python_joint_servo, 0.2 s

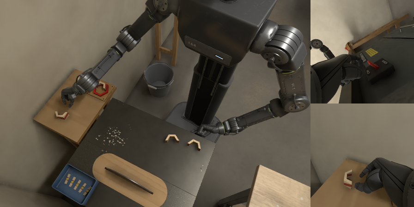R joints 10 36 -8 88 -7 -71 109, 540 -474 982, 50 -1 -87, 5 -100 4, 9, tips 13 24 105, 13 55 106, 5 37 62, -8 34 56, -17 33 50. L joints -17 35 -51 79 19 37 -87, 272 121 820, 95 -13 -26, 14 99 0, 0, tips 28 -65 79, 24 -92 102, 4 -33 53, -8 -31 49, -19 -31 46. Torso joints 915. Base. Camera 691 181 1878, -39 -30 -87, -58 81 -2
right.servo_j([0.174, 0.627, -0.146, 1.534, -0.115, -1.232, 1.894])
right.gripper.move(0.009)
right.move_thumb(0.013, 0.024, 0.105)
right.move_index(0.013, 0.055, 0.106)
right.move_middle(0.005, 0.037, 0.062)
right.move_ring(-0.008, 0.034, 0.056)
right.move_little(-0.017, 0.033, 0.050)
left.servo_j([-0.298, 0.619, -0.897, 1.380, 0.333, 0.646, -1.513])
left.gripper.move(0.000)
left.move_thumb(0.028, -0.065, 0.079)
left.move_index(0.024, -0.092, 0.102)
left.move_middle(0.004, -0.033, 0.053)
left.move_ring(-0.008, -0.031, 0.049)
left.move_little(-0.019, -0.031, 0.046)
torso.move(0.915)
base.move(0.000, 0.000, 0.000)

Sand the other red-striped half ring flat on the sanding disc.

right.servo_j([0.273, 0.574, -0.170, 1.424, -0.176, -1.246, 1.917])
left.servo_j([-0.299, 0.620, -0.897, 1.380, 0.333, 0.648, -1.514])
left.move_thumb(0.028, -0.066, 0.079)
left.move_ring(-0.008, -0.032, 0.049)
left.move_little(-0.018, -0.031, 0.046)
